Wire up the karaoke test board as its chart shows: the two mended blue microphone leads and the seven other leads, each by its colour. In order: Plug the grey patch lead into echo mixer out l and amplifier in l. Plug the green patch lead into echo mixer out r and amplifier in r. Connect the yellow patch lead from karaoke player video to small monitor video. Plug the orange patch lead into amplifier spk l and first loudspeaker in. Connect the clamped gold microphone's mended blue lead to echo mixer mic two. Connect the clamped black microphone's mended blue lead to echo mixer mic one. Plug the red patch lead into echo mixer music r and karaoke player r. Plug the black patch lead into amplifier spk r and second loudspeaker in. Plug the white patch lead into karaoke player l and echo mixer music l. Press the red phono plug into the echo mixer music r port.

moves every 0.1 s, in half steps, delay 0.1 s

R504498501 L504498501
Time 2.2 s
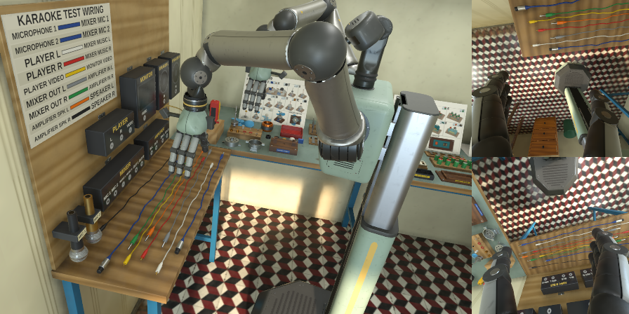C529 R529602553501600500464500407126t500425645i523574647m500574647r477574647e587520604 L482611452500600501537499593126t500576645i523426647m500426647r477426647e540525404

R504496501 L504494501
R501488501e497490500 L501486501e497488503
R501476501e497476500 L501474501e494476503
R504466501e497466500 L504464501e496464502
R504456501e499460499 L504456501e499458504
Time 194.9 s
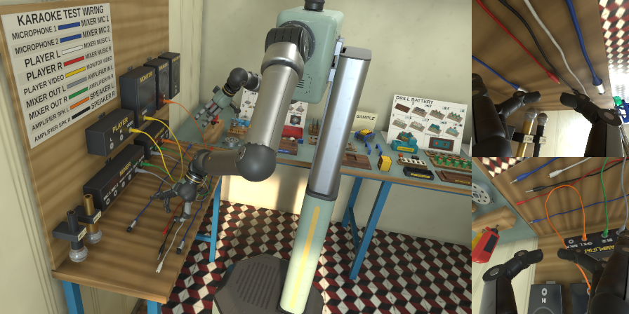C529 R487642606458587527451503413020t500480629i523602629m500518631r477602630e578619643 L459690484457586473566510426028t500524629i523397629m500478630r477399631e522597429

R543532536494536500500 L434512507e497534536
R537532540494536500500 L437514507e489532536
R530532541496534502500 L437514507e483528536
R524532541496534502500 L439512507e480524536
R519530542496536502500 L445510507e479520532
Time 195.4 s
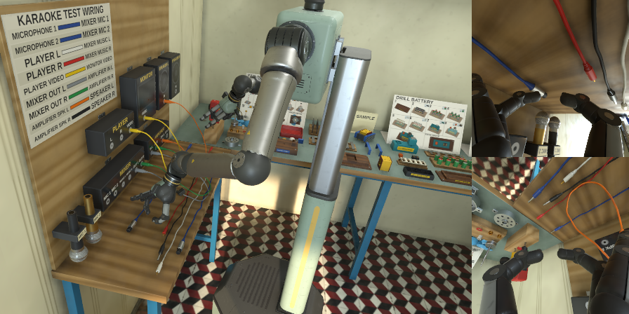C529 R497652616467588535425499434020t500480629i523602629m500518631r477602630e585614652 L440694485457586473566510426028t500524629i523397629m500478630r477399631e521606439

R515530543496536502500 L459508503e483514525
R509530544496534502500 L472504501
R506532544494534500500 L487500502
R500530544496536502500
R496530545496536502500
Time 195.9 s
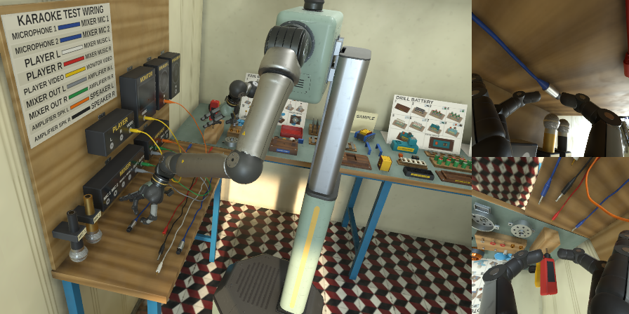C529 R500661629480589540407495464020t500480629i523602629m500518631r477602630e589613652 L431696486457586473566510426028t500524629i523397629m500478630r477399631e517610445

R492530547494534503500
R485532546494534503500
R474532549496534502500
R449538543497528500500
R428542534499520501500
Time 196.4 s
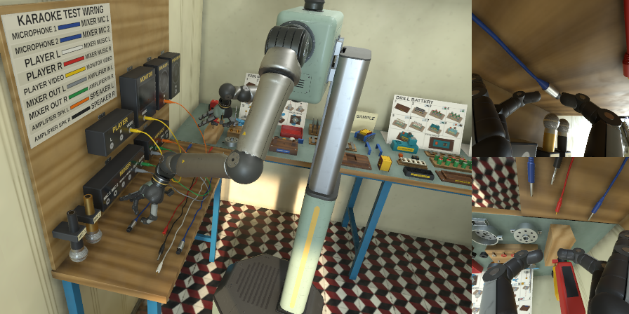C529 R495670642493591541400494497020t500480629i523602629m500518631r477602630e587617646 L432696486456586473566510426028t500524629i523397629m500478630r477399631e517610445

R413540523499512501500
R408536511
R411538499
R423540489
R441544476
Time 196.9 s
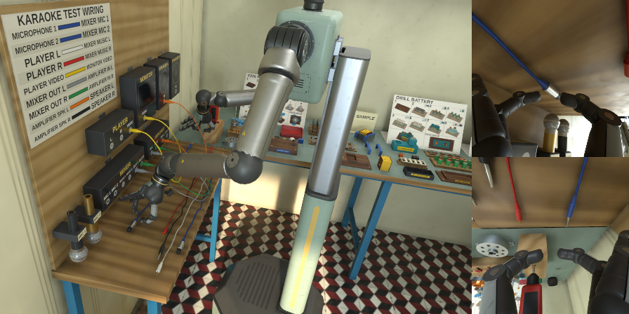C529 R471682646496591541400494505020t500480629i523602629m500518631r477602630e564620637 L431696486456586473566510426028t500524629i523397629m500478630r477399631e517610445

R456546465
R467544462
R476538464
R483528471
R491518481
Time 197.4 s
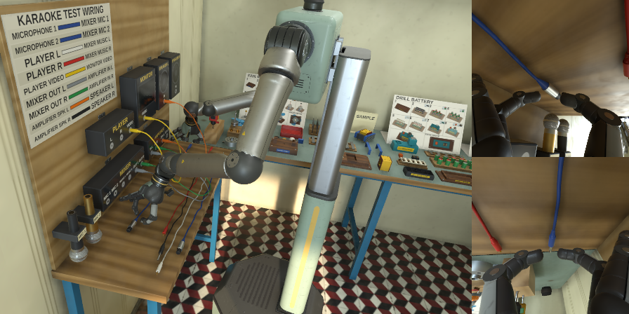C529 R460694636496591541400494504020t500480629i523602629m500518631r477602630e549618629 L432696486456586473566510426028t500524629i523397629m500478630r477399631e517609444

R495508493
hold
R503498500
hold
R503500503 L500498500
R502506507500502500500 L494504497500498500500
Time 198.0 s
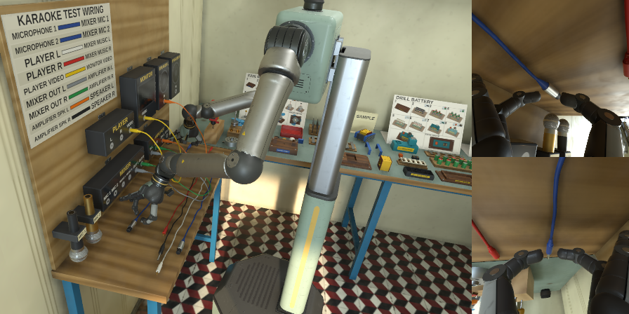C529 R459696635495591541400493504020t500480629i523602629m500518631r477602630e547618627 L432696486456586473566510426028t500524629i523397629m500478630r477399631e517609444

R502512513 L487510493500494500500
R501520517499504501500 L478516491500492500500
R499524518 L476520491500492500500
R501522514500502500500 L483522492499494499500
R502518507 L493518496500496500500
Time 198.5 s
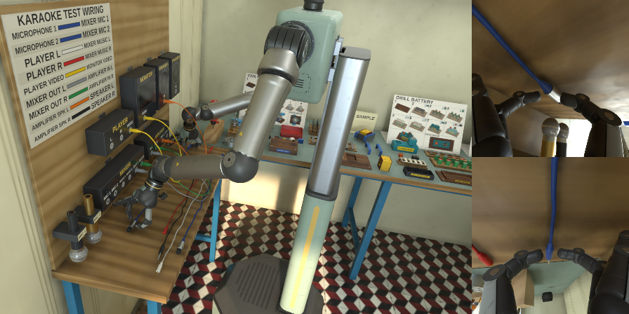C529 R459701638496591541400493506020t500480629i523602629m500518631r477602630e545618626 L426701484459586470571510430028t500524629i523397629m500478630r477399631e514611449

R503514503 L500514500
R504510501 L501510499
R503506500 L501510501
hold
Lt500501503
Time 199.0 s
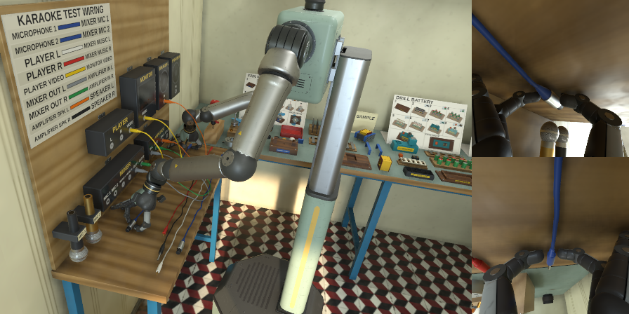C529 R459704639496591541400493507019t500481628i523602629m500518631r477602630e544617625 L426703483459586470572510431027t500523627i523397629m500478630r477399631e513612451

Rt500500501m500498500 Lt500499502m500502500r500498498
Rt500503501m500495500 Lt500496502m500505500
hold
Rt500503501m500495500 Lm500505500r500498498
Rt500503501m500495500 L500508503m500505500
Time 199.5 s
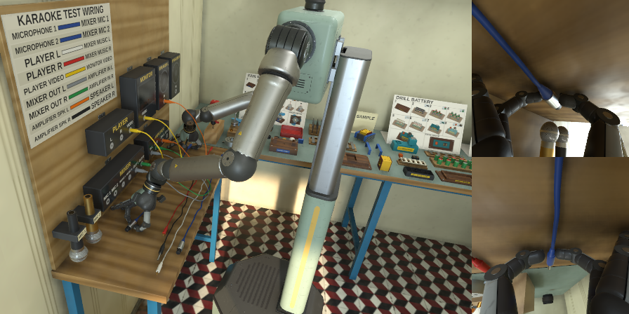C529 R459704639497591541400493507013t500483628i523602629m500514631r477602630e544617625 L426703483459586469572509431021t500521627i523397629m500482631r477399631e513612451

Rt500503501m500495500 Lt500499500i500501501m500505497r500498498
Rt500503501m500495500 Lt500493497i500503503m500515491r500501501
Rt500501499m500495497 Lt500486493i500506505m500523483r500504503
Rt500508495i500498502m500485490r500496504 Lt500485493i500508507m500522485r500506505
Rt500514490i500494505m500477481r500494505 L501506501500500500500t500483493m500522488r500507505
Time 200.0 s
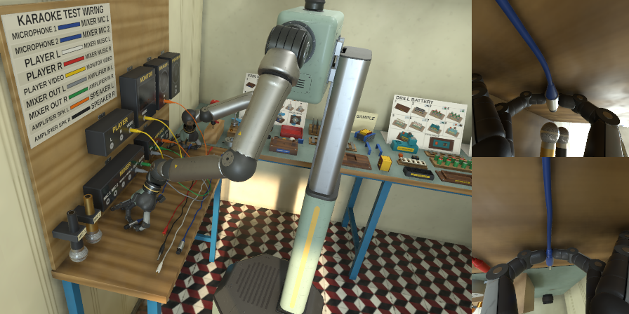C529 R459704639497591541400493507007t500485628i523602630m500510631r477602630e544617625 L425703483459586470571510431013t500519626i523399630m500488627r477403634e513612451

Rt500516490i500493506m500475479r500494505 L503506500r500507505
Rt500517490i500493506m500476482r500494505 Lt500483492i500508507r500506504
Rr500494505 Li500509507m500523486r500506504
Ri500492506r500493505
Ri500491507m500475481 Li500508506r500504503
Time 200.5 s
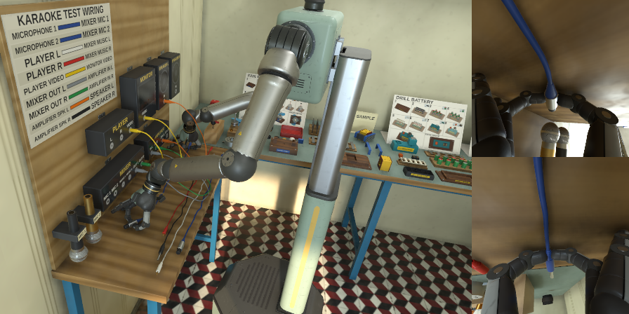C529 R458704639495591541401492507003t500487627i523599632m500508629r477593637e544617625 L425703484459586471571511431012t500518627i523401632m500488629r477412640e513612451

hold
Ri500493505r500496502 Lr500501500
Ri500491506r500496502 L504506498i500506505r500497498
R506496503i500491506r500495503 L504500498
R506488503r500495503 L504492498
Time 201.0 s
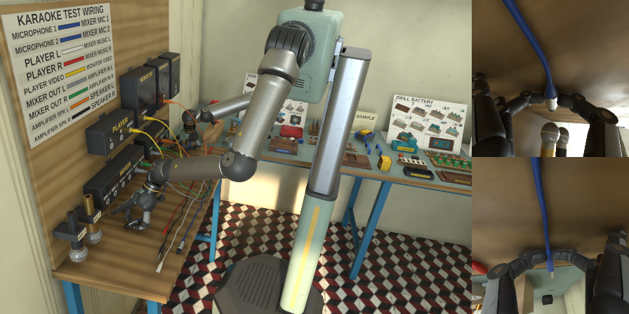C529 R458704638495591541401491507003t500487627i523595635m500508629r477586642e544617625 L425703484459586471571511431012t500517627i523401633m500487629r477415643e513612451

R506484503 L503482497t500484490i500508506r500497498
R506480503 L504476498i500508506
R507474504 L506466503t500485491i500506504m500522487
R509466505t500513492i500503498m500479485 L510458504t500489493i500505503m500517491r500499499
R514456508t500509495i500502499m500484490r500498501 L517446508t500492495m500512495
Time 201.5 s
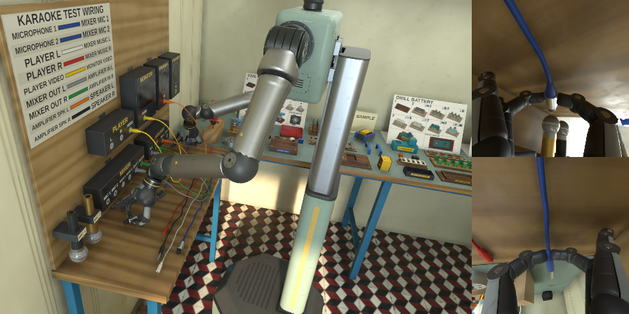C529 R459698639496591541400493507003t500487627i523584643m500508629r477582644e546618627 L426697484459586470572510431012t500517627i523411640m500487629r477414642e515612449

R523444510t500506497m500488494 L529438513t500493496i500504502m500510496
R533434514t500507496i500504498m500487493r500499500 L542432514i500504502m500512494r500496497
R544430514t500510494m500484490 L558432510t500491494m500515491
R565446503t500512492i500503498m500482487 L579456502t500489493i500503502m500518489
R585468491t500513491m500479485r500499500 L596480493t500487492i500503501m500521487r500493496
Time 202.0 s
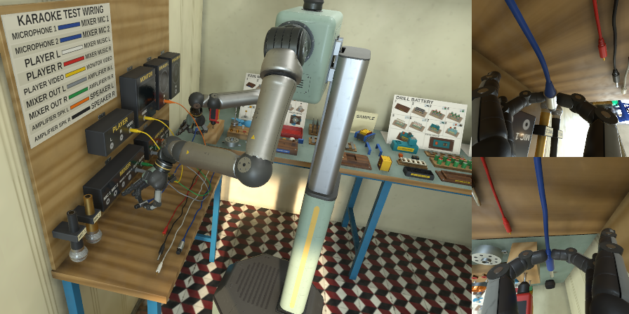C529 R467682641496591540400493507003t500487628i523586642m500508630r477580645e556619634 L437680486459586470572510431013t500517627i523416643m500486630r477418644e524611444

R594488483t500515490m500477483r500498501 L601496487t500486491m500523485
R595498479t500516488m500475480 L600498486t500484490m500525483
R597502478t500516489 L599500487i500503501
R593502479r500499500 L597500489t500482489m500526483
R581502482m500475481 L586500489
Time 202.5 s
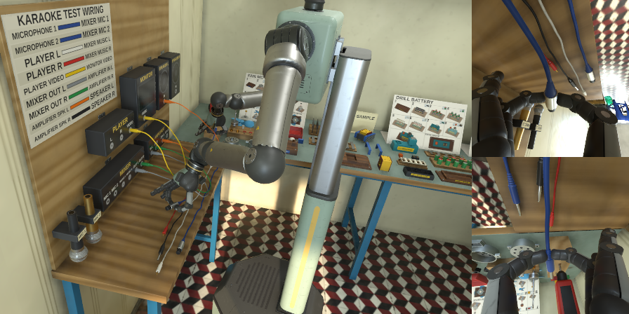C529 R493679636496591541400493507002t500487628i523586642m500507630r477578645e578619642 L465679483459586470571510431012t500517627i523421644m500487630r477412641e527597427

R570502486 L572500493
R563500487t500514490m500478483 L566500493
R558500488t500511493i500501499m500482488r500498501 L563500493
R556500486t500507496m500487493r500496502 L562502492
R536500484500496500500m500489494r500498501 L544498502507498498500
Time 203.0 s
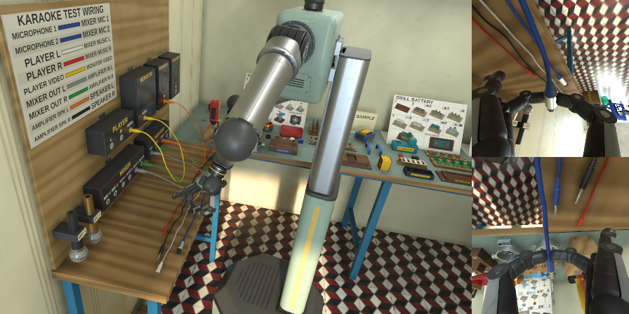C529 R511679632496591541400493507003t500487628i523585642m500507630r477577646e591615649 L483679481459586470572510431012t500516628i523422645m500487630r477412640e508580422

R513500482500492500500 L523494516518494498500
R501498479500490500500i500505497m500488493r500502499 L514492526527492497500m500526483e502478489
R498496476500488500500 L510488531530492497500t500486491i500503501m500521488r500501500e493472490
R496498475499484499500r500502499 L504486534531490499500t500488493m500518491
R496498472499482499500 L506488535534488499500t500490494m500515493r500501500
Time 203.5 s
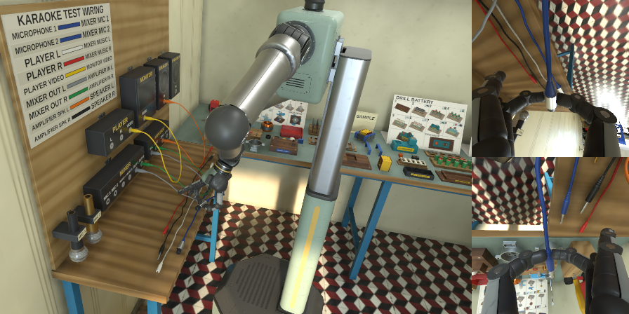C529 R513679626492591540400493498003t500487628i523586642m500508630r477576646e592613653 L487677487461591486576523439012t500516628i523423645m500486631r477413641e503573421

R497496468500482500500 L503486535534486501500i500500501m500514493r500504502
R499496466500482500500 L503484535533486500500i500499500m500515492r500506503
R497498468500482500500 L497484536531484502500t500491495
R497498468499482499500 L496486534531482502500r500504502
R494498468499482499500 L497488533531482502500m500514493r500504502
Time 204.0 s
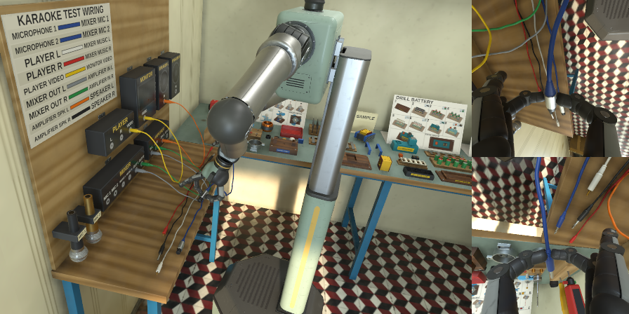C529 R511679617486591538402493480003t500487628i523587641m500508630r477577645e587612654 L487673497462592509583539460013t500517628i523424646m500486631r477418644e504568419

R496498466499482499500 L497488533528480502500i500499499
R496498466500482500500 L496486531528478502500
R494498468500480500500 L496486531528478502500
R493496469497480500500 L496486531527478503500
R494496468497482500500 L494486530527478503500
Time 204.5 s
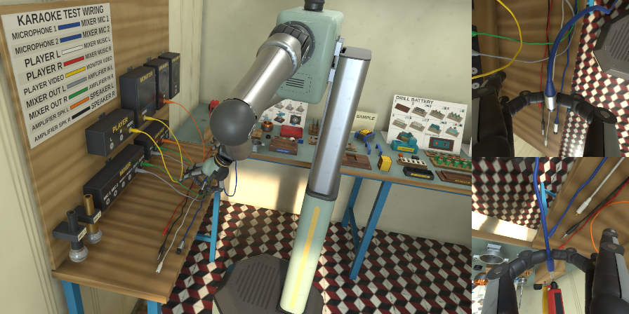C529 R509678608480592535408494462003t500487628i523587641m500508630r477577645e582613653 L485669506457587525588546490013t500517628i523423645m500486632r477422645e505569418

R496498466500482500500 L494484530527476503500
R494498468500482500500 L494484530526476505500
R494498468499482499500 L494484530526476505500
R494496468499480499500 L493482529524474503500
R493496469500482500500 L491482530524474503500
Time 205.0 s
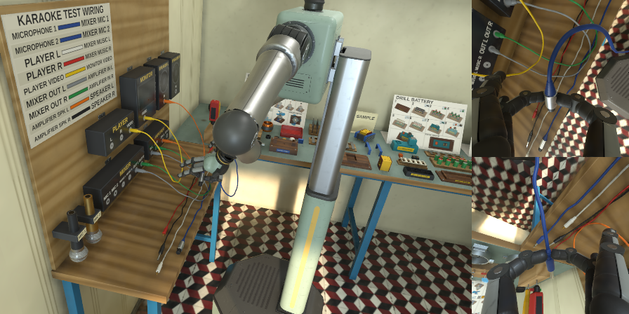C529 R507678599475592530415494447003t500487628i523587641m500508630r477577645e578614652 L482665514448578535585547522013t500517628i523423645m500486632r477422645e508575420

R493498469500482500500 L491480530524474506500
R493498469500482500500 L490478529524474506500e509544522
R494498468499480499500 L490478529524474506500m500515492e510546525
R493498469499482499500 L487476529523474508500m500514493
R494496468500482500500 L487474529523474508500t500490494m500516491
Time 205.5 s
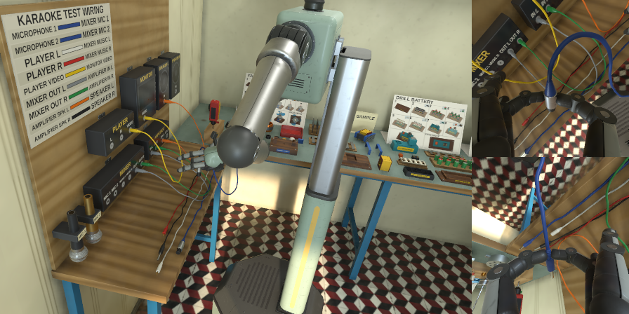C529 R504677590470592525426495432003t500487628i523587641m500508630r477577645e574615649 L478659522436567538574542552013t500517628i523423645m500486631r477422645e510586425

R493496466500480500500 L487470529522474509500m500515492r500501500
R493498469497482500500 L486468527522474509500t500491495m500514493
R492496471497482500500 L484466529522474509500e543558539
R495496473500484500500 L483466528520474510500e556560543
R496498475500486500500 L483466528520472510500e557558547
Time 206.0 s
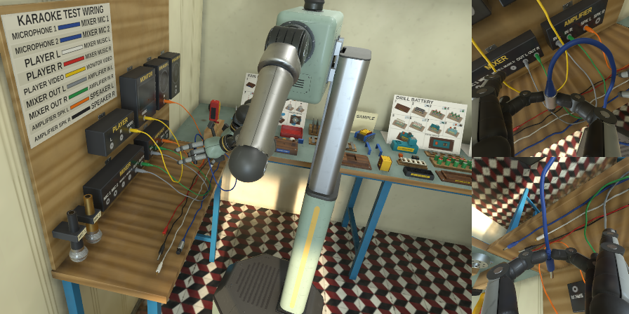C529 R501676581467592519439494421003t500487628i523587641m500508630r477577645e570617646 L473651530422554533555533577013t500517628i523423645m500486632r477423645e518601434

R495498476500486500500 L483466528523472510500m500515492e557556553
R496498480500488500500 L486466527522474509500t500489494m500518490e559550554
R496498483500490500500 L484468526519476509500t500491495i500501501m500514493r500501500e559546557
R497498486500490500500 L487472523517478508500i500500501e555538553
R498498487500492500500 L491476519514482508500r500499500e550528546
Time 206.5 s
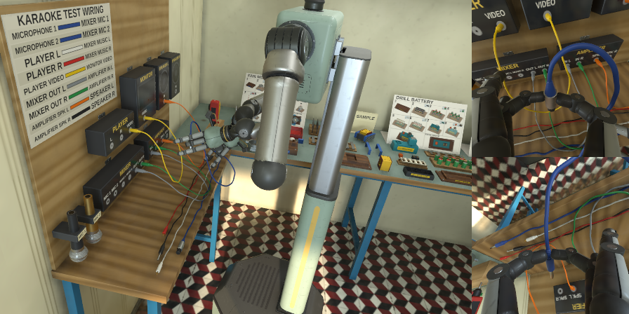C529 R500676575465592515449494414003t500487628i523587641m500508630r477577645e568618643 L468642536412542521532520593013t500517628i523423645m500486632r477423645e534615448

R500498489 L493482513510488507500r500499500e541518535
R500498492500496500500 L495488509507492504500e531512526
L499492504506496503500
hold
hold
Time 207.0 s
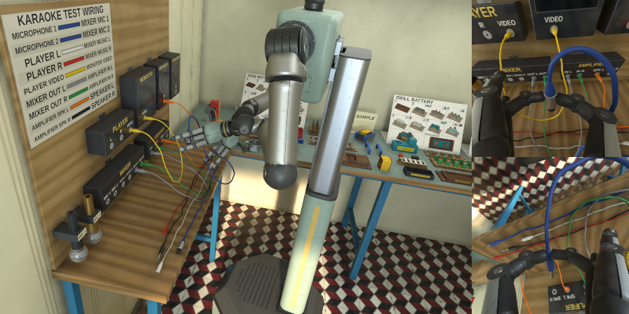C529 R499676573464592513453494412003t500487628i523587641m500508630r477577645e567618642 L466638539409537516523513597013t500517628i523423646m500486632r477422645e544620456

hold
hold
Rt500508495m500489494
hold
B500502502
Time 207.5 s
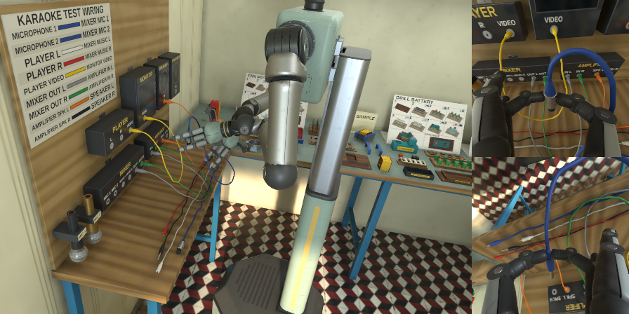C529 R499676573464592513453494412003t500487628i523587641m500508631r477577645e567618642 L466638539409537517523513596013t500517628i523423646m500486632r477422645e543620456

B500510508
B500522518
L498500493 B499535528
B498546537
B498553543
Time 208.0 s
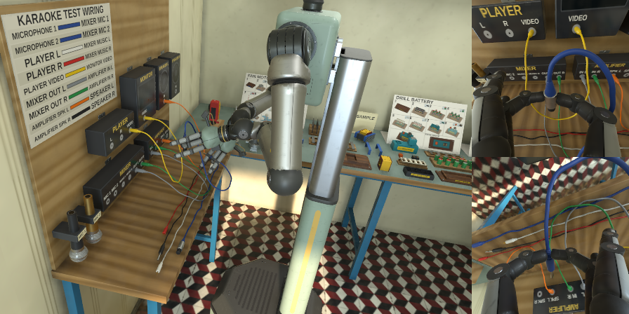C529 R494676558463592510458494409003t500487628i523587641m500508631r477577645e559618632 L463638522408537510516514598013t500517628i523423646m500486632r477423645e545620446

B498559548
B497561550
B497559549
B497555546
B498548540
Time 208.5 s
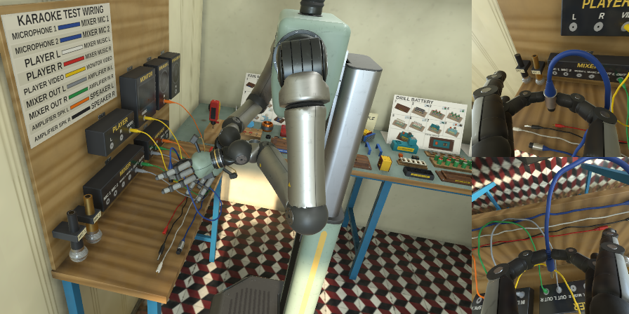C529 R484676510462592504476495403003t500487628i523587641m500508631r477577645e535618597 L460639469407537494498513599013t500517628i523423646m500486632r477423645e555620412

B498539532
B499527523
B500515512
hold
hold
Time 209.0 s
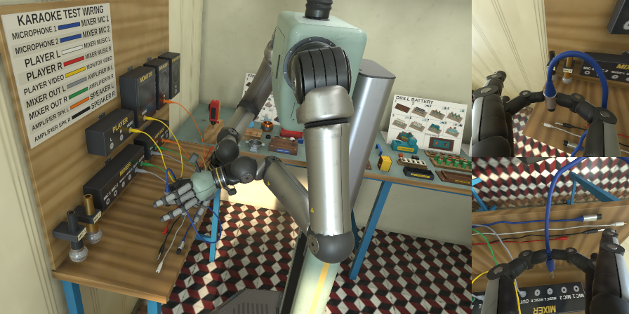C529 R483676486462592501485495401003t500487628i523587641m500508631r477577645e524618575 L463638443408537485490513599013t500517628i523423646m500486632r477423645e564620392

hold
L503498497500498500500
hold
L503500494
hold
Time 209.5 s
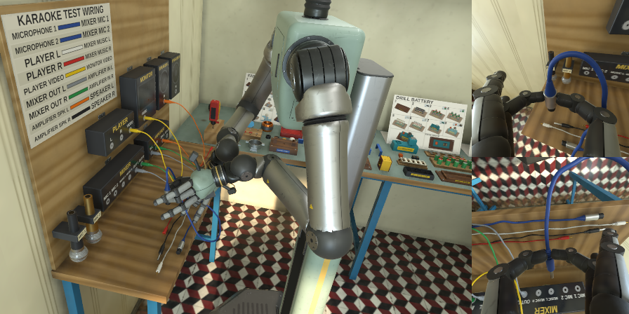C529 R483676487462592501484494401003t500487628i523587641m500508631r477577645e524618575 L463638444408537485489513598013t500517628i523423646m500486632r477423645e564620393

hold
hold
R492498500 L496496502
R479498497 L490494499e506502508
R463498490 L484494499e509504514
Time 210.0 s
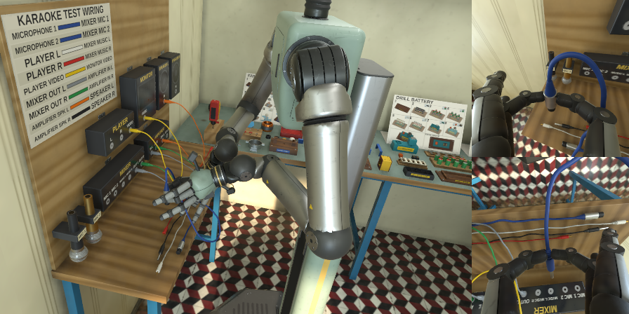C529 R481676487462592501484494401003t500487628i523587641m500508631r477577645e524619574 L462638444408537485489513598013t500517628i523423646m500486632r477423645e563620393

R450498489 L482492499e503504514
R432498489 L474488498t500491497i500499499m500516491e502506518
R419498485 L467488500e504508525
R412498484t500509494m500488493 L462486500e503510530
R406496484t500511493m500485491r500501500 L460484499e497510530
